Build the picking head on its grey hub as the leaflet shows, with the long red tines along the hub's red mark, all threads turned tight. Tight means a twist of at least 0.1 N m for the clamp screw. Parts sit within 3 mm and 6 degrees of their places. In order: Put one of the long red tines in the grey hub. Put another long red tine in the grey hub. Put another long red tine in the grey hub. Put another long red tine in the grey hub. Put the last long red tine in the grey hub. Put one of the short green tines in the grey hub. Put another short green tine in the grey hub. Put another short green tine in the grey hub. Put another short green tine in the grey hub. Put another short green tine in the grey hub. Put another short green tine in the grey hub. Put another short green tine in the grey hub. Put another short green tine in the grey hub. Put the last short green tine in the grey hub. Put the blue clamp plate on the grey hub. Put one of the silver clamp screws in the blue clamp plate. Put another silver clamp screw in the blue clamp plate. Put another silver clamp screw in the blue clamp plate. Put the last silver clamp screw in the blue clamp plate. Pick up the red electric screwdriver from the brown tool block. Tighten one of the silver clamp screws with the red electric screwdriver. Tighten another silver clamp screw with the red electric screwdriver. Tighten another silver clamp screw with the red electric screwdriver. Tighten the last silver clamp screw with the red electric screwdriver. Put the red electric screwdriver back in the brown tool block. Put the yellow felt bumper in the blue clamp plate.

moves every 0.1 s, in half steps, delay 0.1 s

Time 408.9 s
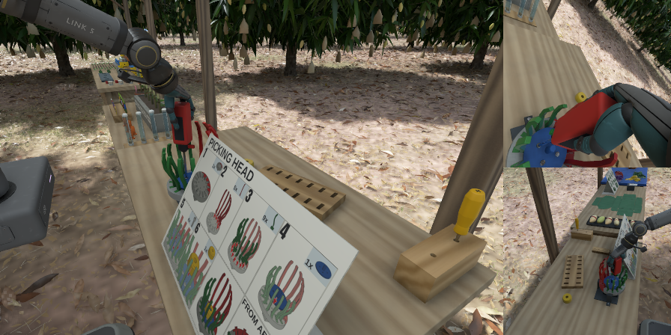C528 R454557424496600502546500589035t504515603i521561605m508565605e393483348

R502494500498494499500t517538485
R502492500498484499500
R501492498500474500500
R501492498500466500500
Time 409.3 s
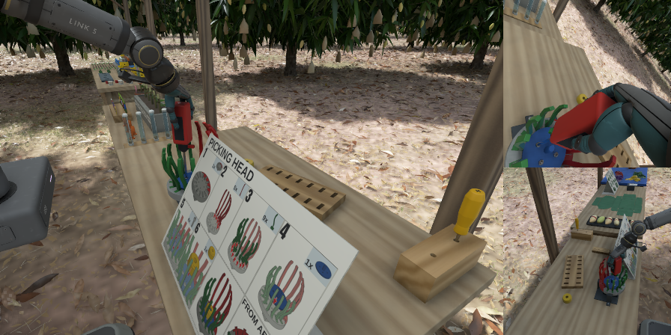C528 R454557424496600501538500593035t508515604i521561605m508564605e395485347

R500492498500462500500
R500492498500460500500
R498492499502460500500
R500492498502460501500
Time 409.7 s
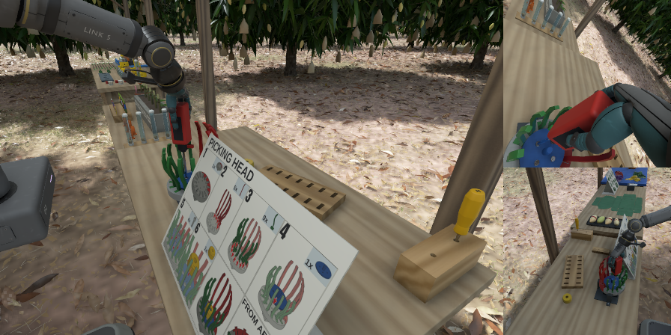C528 R454557424496600500515500599036t516514605i520562605m507562605e401491343

R500492498502458501500m498481492
R500496498500458502500
R500500498500466500500t499540485i498480494m498483493e531534499
R500500498500480500500t497540485
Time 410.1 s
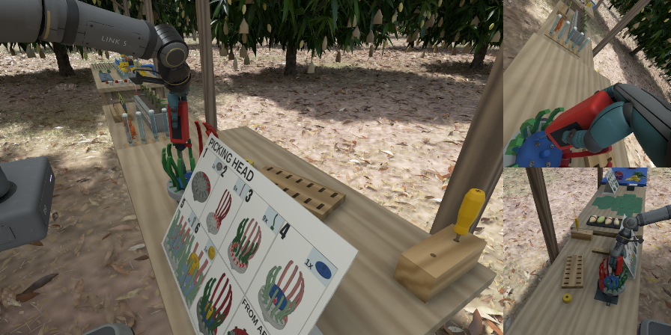C528 R454556423496600500491499600035t521514604i519562605m505560605e407497342

R500498500
Rt496539485m500484494
hold
hold
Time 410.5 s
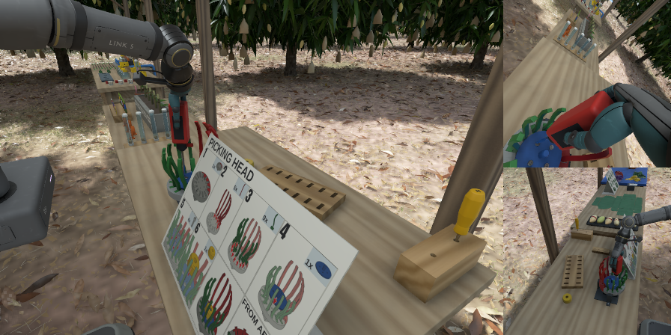C528 R454556423496600500487499599035t517514604i519562605m504561605e408499342

R500482498t498539485m500483493
R503462497
R512426491
R524400482
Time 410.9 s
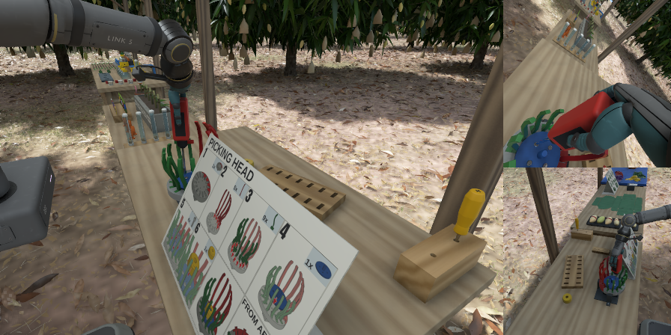C528 R455551423496600501487499599036t512514604i519562605m504563605e407497343

R543382466
R563382453500504500500
R584406440500518500500
R598438432500534500500t502538485i499481494m500480492
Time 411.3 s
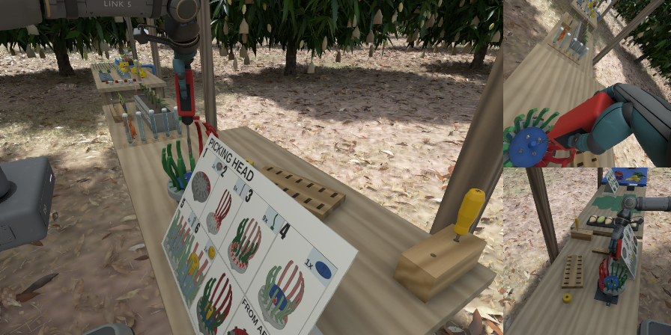C528 R464532416496600501490499600036t511514604i519562605m504563605e408496346

R606482430500546498500
R607520434500550498500
R600564446500554498500
R587596460498556499500
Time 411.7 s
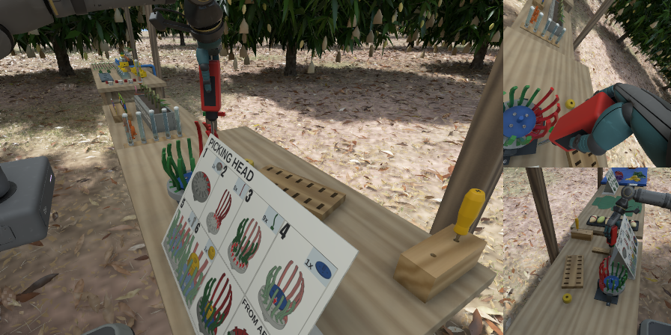C528 R482533405496600502518499598035t509514604i520561605m505563605e411499348

R570614474497550497500
R558612483499540496500e515530484
R546588486500524498500
R538556488
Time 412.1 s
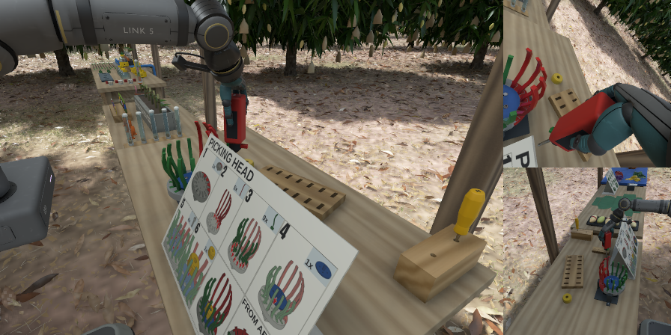C528 R493551401498600502543499591035t509514604i520561605m505563605e414504345

R523526492500504498500
R511510495500502498500
hold
R500498500
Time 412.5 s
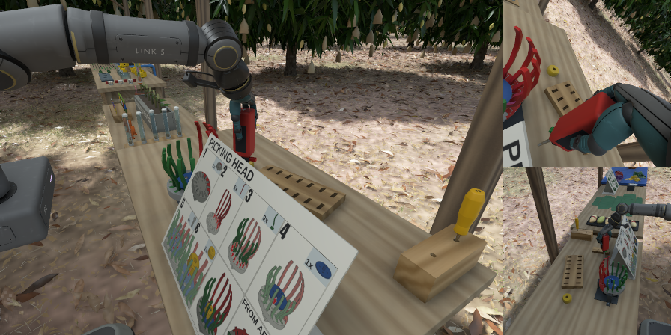C528 R496555399498600502544499590035t509514604i520561605m505563605e415507346

hold
hold
B504496500
B512489500
B522481500
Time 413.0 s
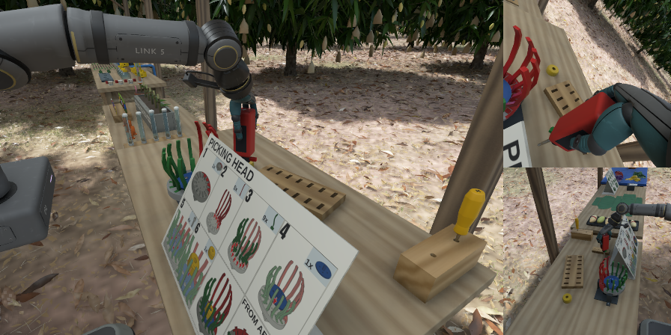C528 R498555399498600502544499590035t509514604i520561605m505563605e418507345

B530474500
B537467500
R502498500t506539486i499482495 B543461500
B548456500
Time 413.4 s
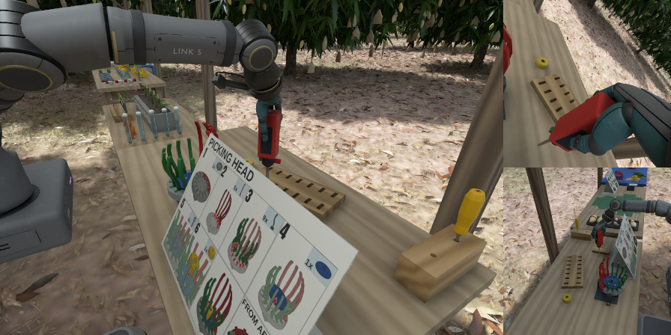C528 R517555395498600502544499590035t509514604i520561605m505563605e436507342

B552454501
B554452501
B554452500
B552453500
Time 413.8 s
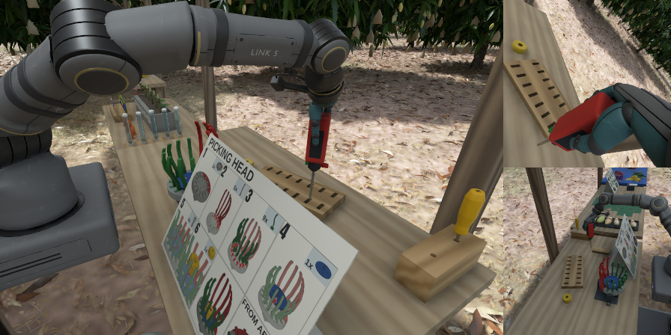C528 R545555390498600502544499590035t509514604i521561605m505563605e464507336

B548457500
B543461500
B537466500
B531472500
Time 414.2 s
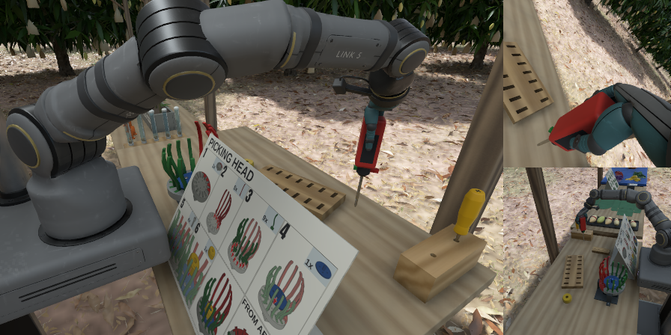C528 R568555385498600502544499590035t509514604i521561605m505563605e487507331

Rt507539486 B523480500
B513489500
hold
hold
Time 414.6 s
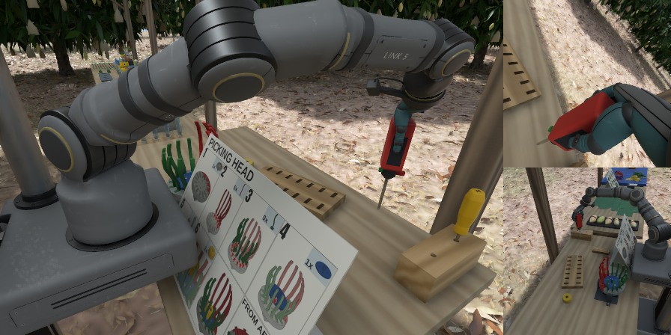C528 R577555383498600502544499590036t510514604i521561605m505563605e495507329

hold
hold
hold
hold
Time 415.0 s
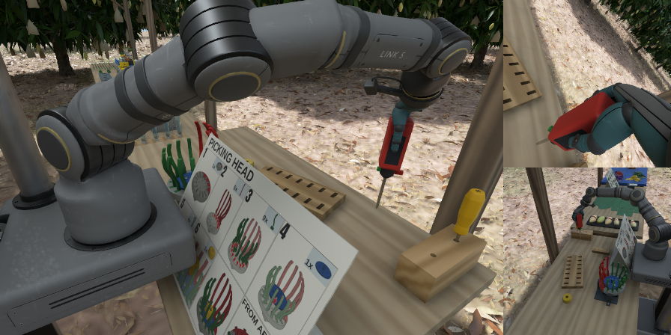C528 R576555383498600502544499590036t511514604i521561605m505563605e495507329

R507496486500502500500
R515494471500506500500
R528488448500520500500
R538482429500536498500
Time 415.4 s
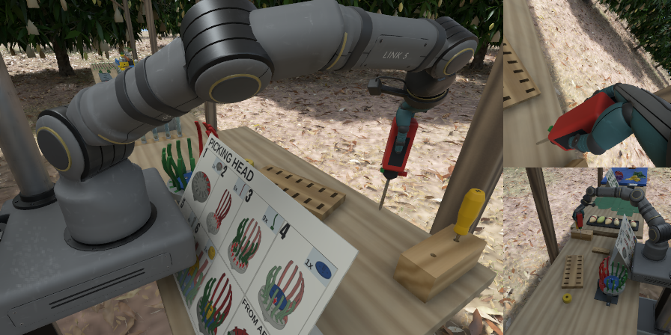C528 R578555379498600502547499588036t511514604i521561605m505563605e495508329

R551478407498556499500
R558480393498566499500
R558486393498568499500
R552494404500558498500
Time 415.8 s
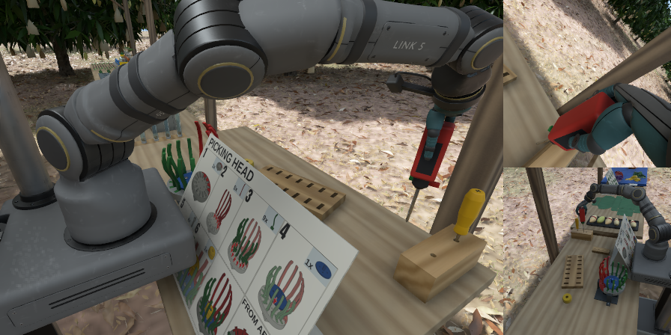C528 R588552362499600501575500566036t511514604i521561605m505563605e494505327

R540510428500542498500
R527526450498524499500
R514536474498512500500
R505534488
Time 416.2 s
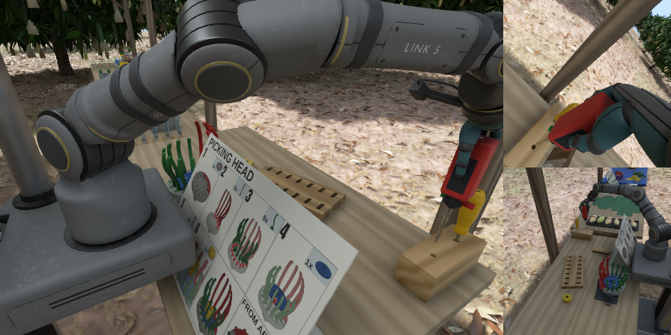C528 R593555352500600501587500550036t511514604i521561605m505563605e494507327

R501524498
hold
hold
hold
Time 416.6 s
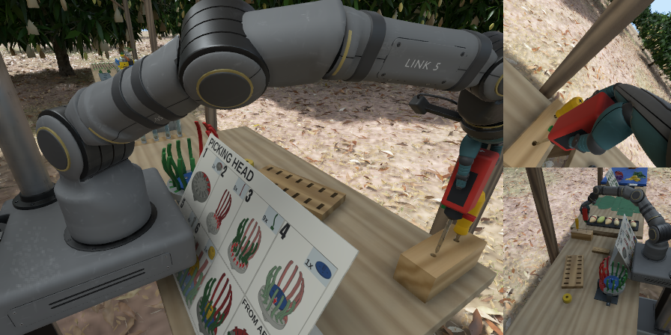C528 R594559351500600501587500550036t511514604i521561605m505563605e495508327

hold
hold
R499496502
R497496503
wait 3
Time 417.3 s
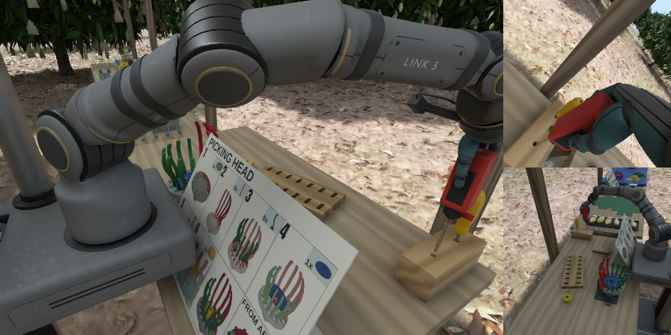C528 R593559352500600501587500550036t511514604i521561605m505563605e494508326

R500504502
R501510504
R501514504
R501512504
R500512502
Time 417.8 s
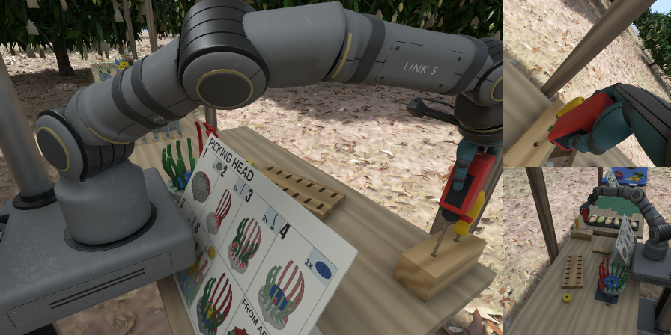C528 R594561352500600501587500550036t511514604i521561605m505563605e495508326

R500512500
R500508500
hold
R498498500
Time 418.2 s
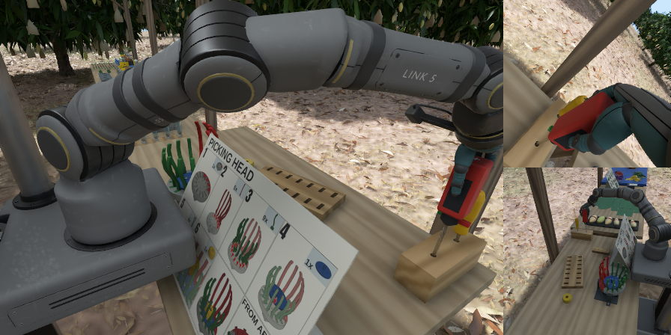C528 R594563352500600501587500550036t511514604i521561605m505563605e495509326

hold
hold
R496504499500506498500t504539486i497481495m500480491
R493516498501512496500
R491534498501516496500
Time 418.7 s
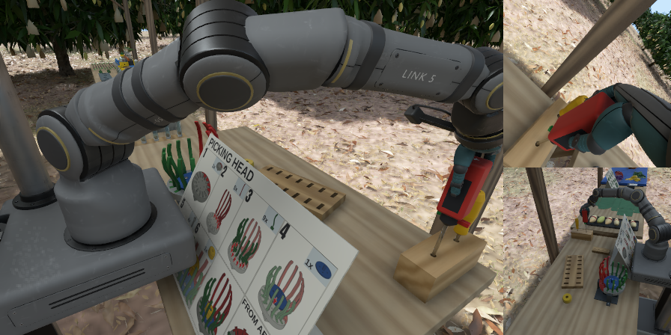C528 R593563352500600501588499548036t510514604i520561605m506563605e494507326

R493546498501516496500
R498554500501512496500
R500552500
R500542500e506516492
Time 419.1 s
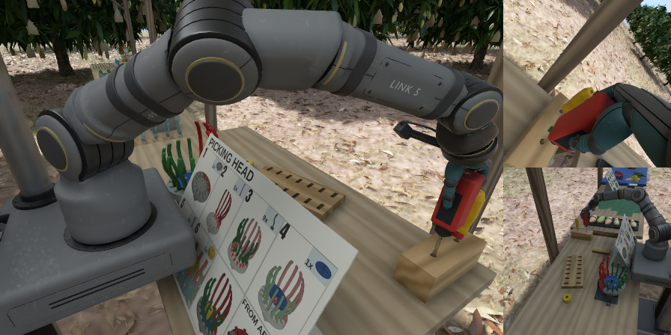C528 R593572352503600501591497540036t510514604i520561605m506563605e494507325

R500528500
R500514500
Rt506539485i498482494
hold
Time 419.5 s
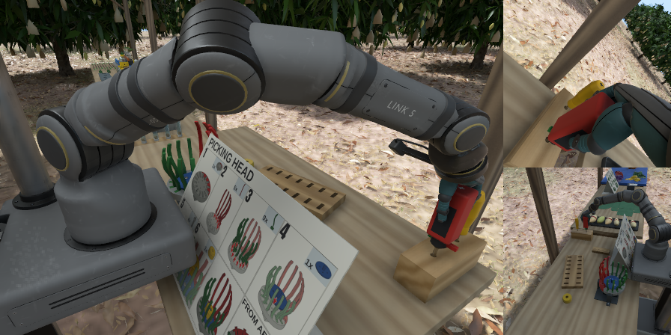C528 R593577352503600501592496540036t510514604i520561605m506562605e494509324

hold
Rt502521496i499491498m499489497
Rt499500500i500500501m500499500
Rt500499500i500501500m500501500
Rt500499500i500501500m500501500
Rt500499500i500502500m500502500
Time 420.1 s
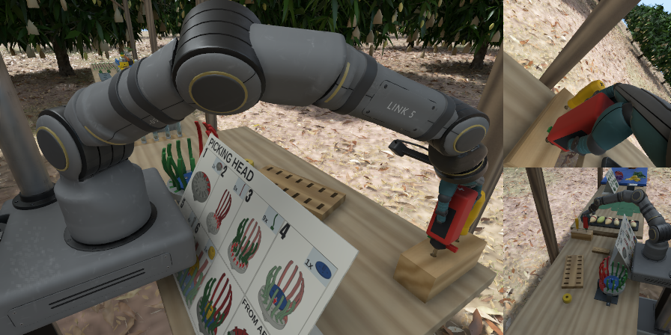C528 R593577352504600501592496540041t510510605i521563606m506565606e494509324

R500496500t500498500i500503500m500502500
R500494500t501493499i500508499m500508499
R500492500t502491500i500512500m499513500
R498480500t502488500i499515500m499516500
R498464500t502487500i499513500m499516500
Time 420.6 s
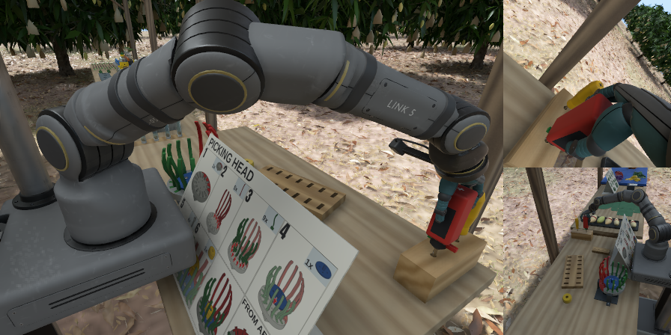C528 R593576352504600501592496540058t511503604i521573606m506575605e494508324

R500438500t501491500i500509500m500509500
R500420502i500505500m500503500
R500416502
R495428505
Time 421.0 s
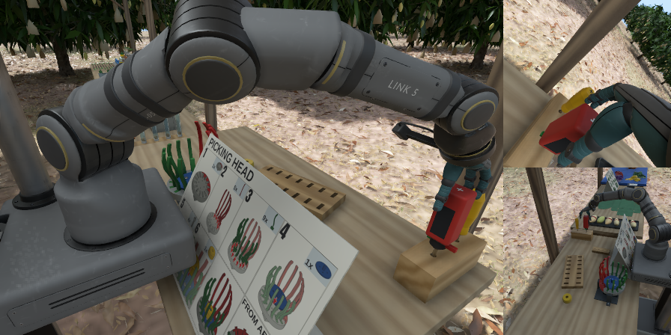C528 R593565352504600501592496540081t512493604i520585606m506586606e492504325

R483454523
R466478546
R443502578
R424518601499500502500
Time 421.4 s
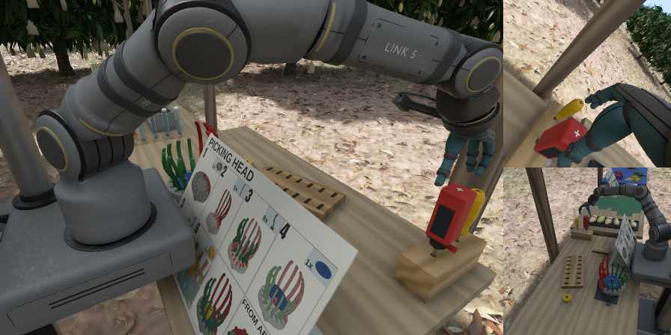C528 R589558357504600501592496540080t513493604i520585606m506586606e488498328

R413530615499502502500
R410534619
R410538619500502502500e466456562
R412540619
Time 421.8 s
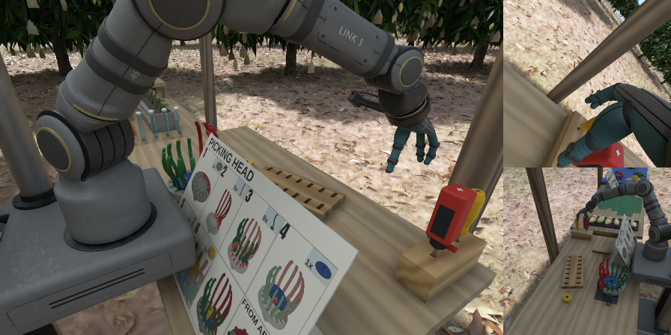C528 R575563376503600501592497539080t513493604i520585606m506586606e481488338

R412542619500502502500
R414544618
R415546620499502502500
R419548619
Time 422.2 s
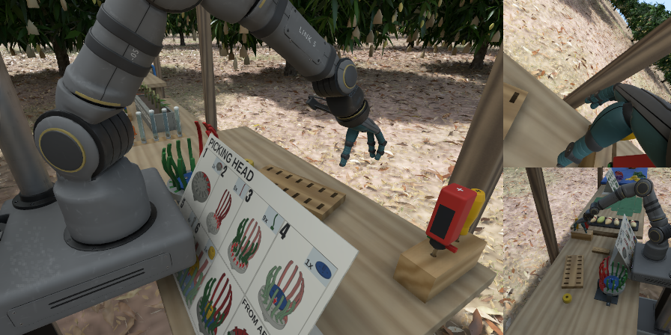C528 R559570397502600501592498538080t513493604i520585606m506586606e476484352

R419550621499502502500
R419552621500502502500
R417550622500502502500e470518594
R415548620500502502500e469522588
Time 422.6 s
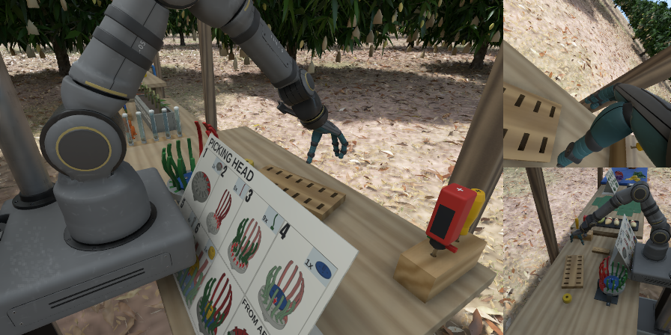C528 R545579417501600500593499537080t513493604i520585606m506586606e471485369

R410544619e467526581
R410542618
R408542618
R409540616
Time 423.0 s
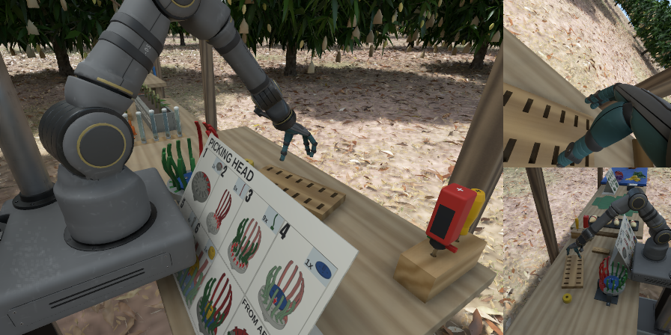C528 R530587438500600500593500537080t513493604i520585606m506586606e466490383

R408542616
R409542614
R409544614
R411546613
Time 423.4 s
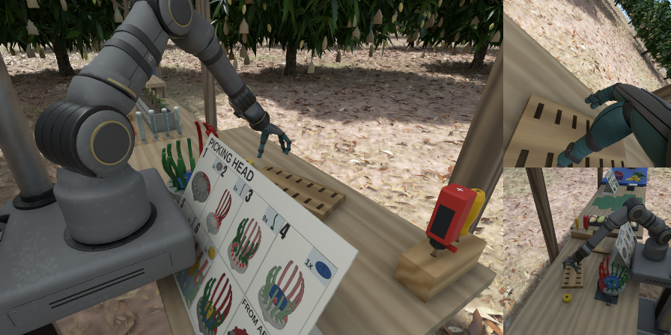C528 R514594458501600500593500537080t513493604i520585606m506586606e460498395

R415546606
R425546595
R440544575
R457542552
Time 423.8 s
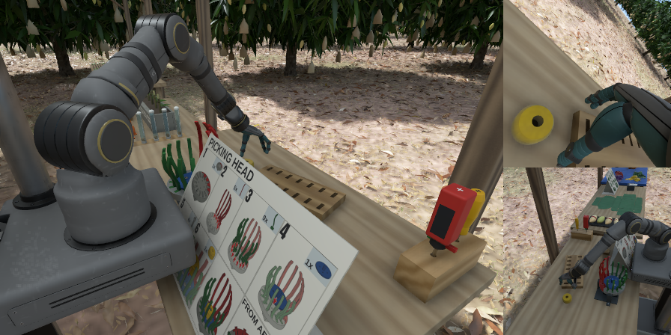C528 R500602476500600500593500536080t513493604i520585606m506586606e456511404

R478540528
R491536513
R500526502
hold
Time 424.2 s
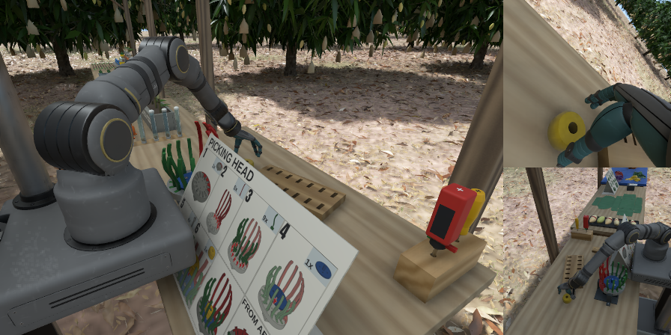C528 R496609481500600500593500536080t513493604i520585606m506586606e455518407

R501502498
hold
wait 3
R503498497
hold
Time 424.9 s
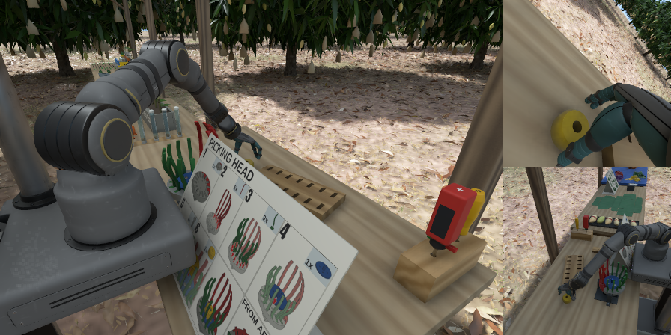C528 R496610481500600500593500537080t513493604i520585606m506586606e455518407

hold
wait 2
R500508498t500506501i500497500m500496500
R499518496500502502500
R499526496t500505500m500496500
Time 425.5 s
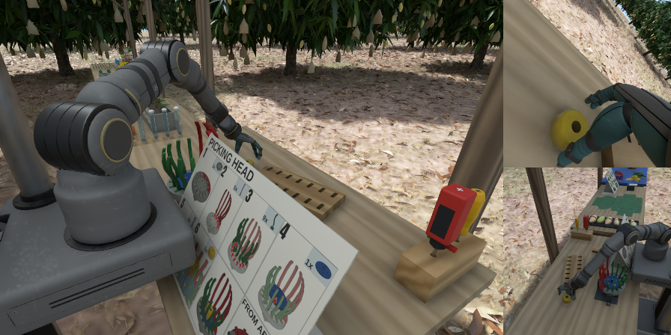C528 R496611481500600500593500537075t513496605i520583606m505584606e455519407

R501528498t500503499i500497499m500496499
R501522498m500496500
R502514500t500504500i500496500m500495500
Rt500505500i500495500m500495500
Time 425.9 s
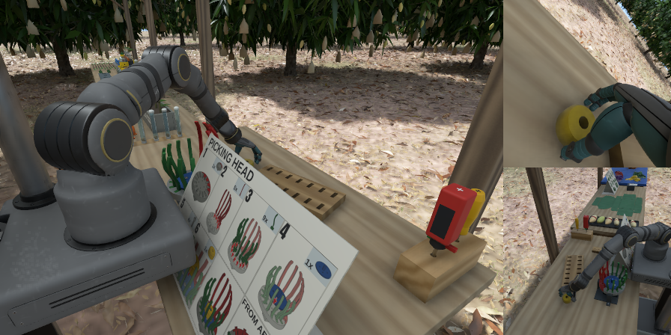C528 R496616481500600500593500536066t513500604i520579605m505579605e455522408

Rt500506500i500495500m500495500
Rt500505500i500495500m500495500
Rt500505500i500495500m500495500
R500498498t500505500i500495500m500495500
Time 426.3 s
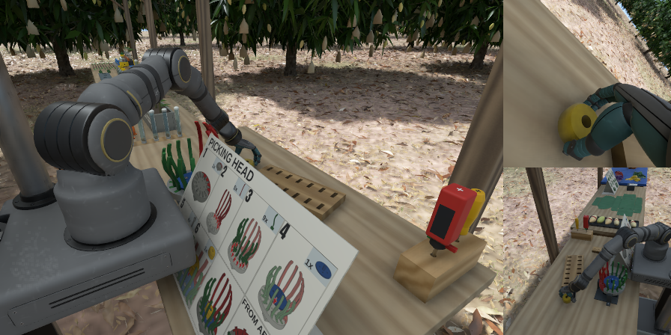C528 R496616481500600500593500536055t513506604i520573605m505573605e455522408

Rt500499500i500495500m500501500
Rt500504500i500499500m500499500
Rt500509500i500498500m500497499
R502486500t501514499i500496500m500494499
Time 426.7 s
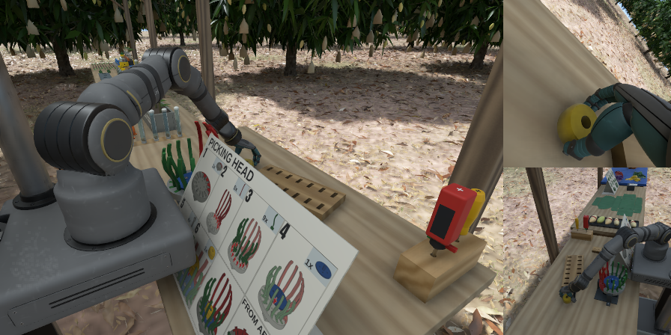C528 R496616481500600500593500536054t513506604i520571605m505572605e455522408

R500470498t501512499
R495446495t501512499i499494500m500494499e505460488
R487430491
R473406482500502500500
